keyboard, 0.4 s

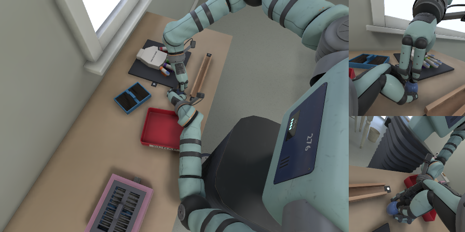R 58 649 445, 0 100 0, 25 0 -97, 9, tips 11 26 104, 20 47 106, 5 48 105. L 54 690 442, 32 63 71, 91 0 -41, 25, tips 13 -19 104, 17 -57 106, 3 -57 105. Base. Camera 1513, 4 90 43, 100 -5 0

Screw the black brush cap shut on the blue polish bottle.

R> a1 f1 w1 e42 x9 L> x15
